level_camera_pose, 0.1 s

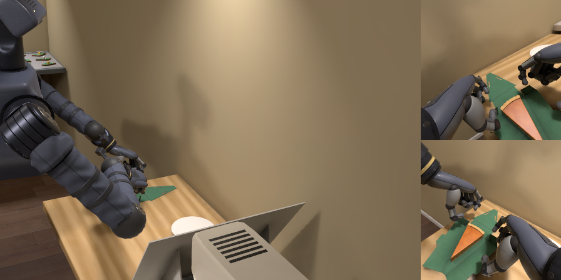R -230 867 1511, -18 92 34, 74 -10 66, 39, tips 15 9 116, 15 83 115, 7 43 74, -10 40 65, -21 39 59. L -244 871 1621, 19 94 -29, -93 8 -36, 24, tips 16 -20 106, 16 -75 107, 6 -44 74, -10 -40 66, -21 -39 60. Camera 926, 2 39 92, 100 -6 0
R442717628482592534574490566039t500500500i500500500m500500500r500500500l500500500 L439718655519594471407508464024t500500500i500500500m500500500r500500500l500500500

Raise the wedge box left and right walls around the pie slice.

R438715626484595528557486581050t501492508i500506508r500500501l500500501 L442717655515596478402512485020t500499500i500503500m500500501l500499500
